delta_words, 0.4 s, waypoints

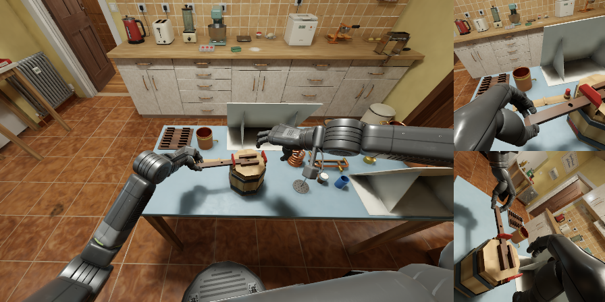R 149 418 377, -6 94 34, -82 -23 52, 73, tips 15 2 124, 24 91 125, 7 91 125, -10 40 66, -22 39 59. L -105 508 388, 46 88 12, 15 6 -99, 15, tips 15 -31 125, 23 -61 125, 5 -60 125, -10 -43 55, -22 -42 51. Base. Head -8 48. Camera 670, 0 74 67, 100 0 0

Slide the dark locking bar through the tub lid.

R close 1t500500500i500500500m500500500r500500500l501500499 L right 50 away 7 tipnear 1 close 14t501480494i498508497m500511495r500500500l500500500 E499500
